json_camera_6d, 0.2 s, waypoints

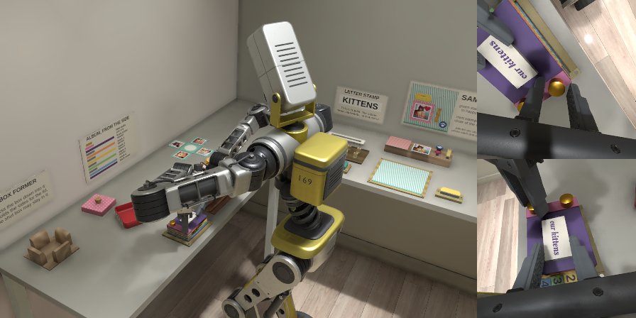R -159 183 1557, -42 84 -33, -86 -27 42, 34. L -180 224 1479, -2 87 50, 17 50 -85, 30. Base. Camera 1007, 3 -86 -50
{"right": {"position": [-0.159, 0.183, 1.557], "rotation": [-0.268, -0.466, -0.843, -0.865, -0.270, 0.424], "gripper": 0.034}, "left": {"position": [-0.180, 0.224, 1.479], "rotation": [0.985, -0.065, 0.159, 0.171, 0.497, -0.851], "gripper": 0.030}, "base": [0.000, 0.000, 0.000]}

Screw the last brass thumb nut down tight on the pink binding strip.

{"right": {"position": [-0.159, 0.183, 1.557], "rotation": [-0.264, -0.463, -0.846, -0.865, -0.275, 0.421], "gripper": 0.030}, "left": {"position": [-0.180, 0.224, 1.479], "rotation": [0.795, -0.290, 0.533, 0.606, 0.410, -0.681], "gripper": 0.030}, "base": [0.000, 0.000, 0.000]}
